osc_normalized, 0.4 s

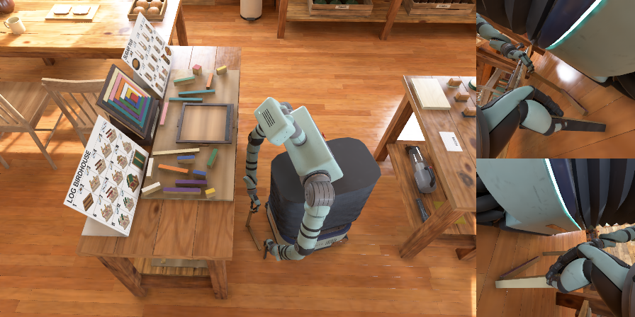R 330 -111 187, 41 24 -88, -46 89 3, 0, tips 10 34 103, 18 36 101, 3 52 106. L 312 146 159, 23 -3 -97, -4 100 -4, 6, tips 14 -30 105, 17 -47 104, 3 -50 105. Base. Camera 654 821 2048, -15 -58 -80, -97 25 -1

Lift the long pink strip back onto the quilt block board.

[0.000, 0.000, 0.000, 0.000, 0.000, 0.000, 1.00, 0.000, 0.000, 0.000, 0.000, 0.000, 0.000, 0.000, 0.000, 0.000, -0.003, -0.002, -0.015, 0.000, 0.000, 0.000, 1.00, 0.000, 0.000, 0.000, -0.001, 0.006, 0.000, 0.000, 0.000, 0.000, 0.000, 0.000, 0.000]
